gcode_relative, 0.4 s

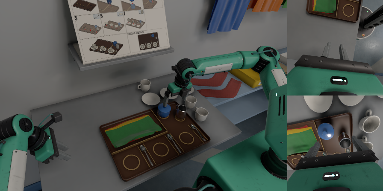R 547 -63 119, 10 0 -100, 0 -100 0, 110. L 444 487 156, 1 -49 -87, -100 0 -1, 30. Base. Camera 0 461 774, 65 -39 -65, -46 -88 8

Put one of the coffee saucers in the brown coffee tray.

T1 G91 G1 X73.7 Y26.6 Z-8.7 A0.1 B-2.6 C0.0 S110.0
